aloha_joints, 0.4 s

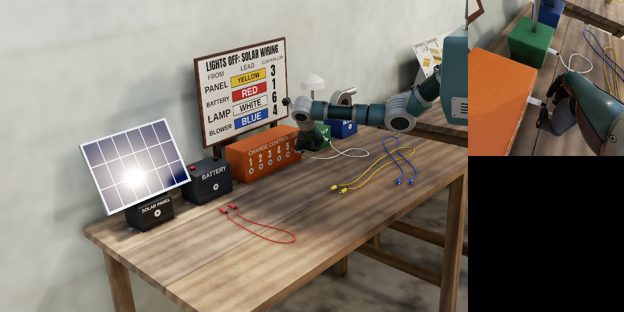R joints 42 13 -27 59 -5 -96 129, 659 -252 53, 36 5 -93, -33 -93 -18, 13, tips 17 27 106, 17 67 108, 6 44 74, -10 41 66, -22 39 60. Torso joints 780. Base. Camera -142 1358 770, 53 -76 -37, -84 -54 -8
[0.728, 0.227, -0.466, 1.038, -0.090, -1.682, 2.258, 0.13, 0.017, 0.027, 0.106, 0.017, 0.067, 0.108, 0.006, 0.044, 0.074, -0.010, 0.041, 0.066, -0.022, 0.039, 0.060, 0.780, 0.000, 0.000, 0.000]

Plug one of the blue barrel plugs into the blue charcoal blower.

[0.544, 0.389, -0.477, 1.466, -0.010, -1.721, 2.022, 0.13, 0.017, 0.027, 0.106, 0.018, 0.067, 0.107, 0.006, 0.043, 0.074, -0.010, 0.041, 0.065, -0.022, 0.039, 0.059, 0.780, 0.000, 0.000, 0.000]
